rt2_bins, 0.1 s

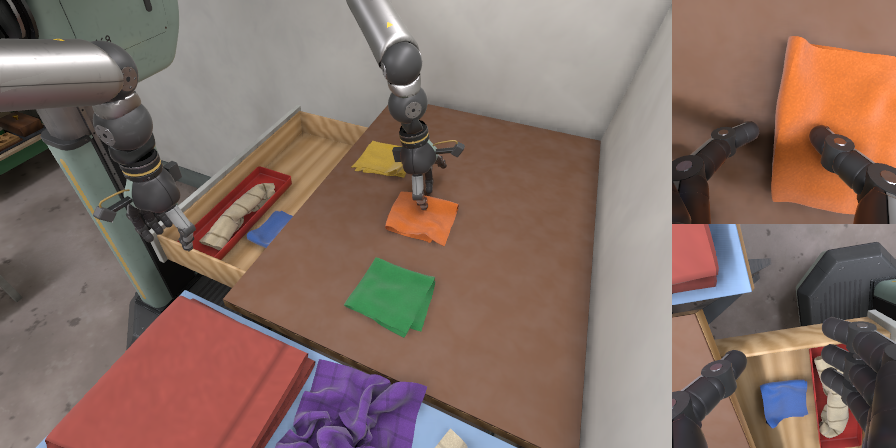R 324 -195 901, -1 -1 -100, -100 7 1, 60, tips 0 -39 145, 23 38 147, 0 38 147, -23 38 146. L 691 217 825, 28 7 -96, 12 -99 -4, 40, tips 0 30 145, 23 -102 129, 0 -28 147, -23 -101 131. Base. Camera 844 -506 1429, -34 63 -70, 89 46 -2

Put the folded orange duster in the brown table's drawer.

0 128 128 128 128 128 128 133 128 128 128 128 128 128 128 128 128 128 128 128 128 128 127 128 128 128 174 128 128 128 128 128 128 128 128 128 128 128 128 128 128 128
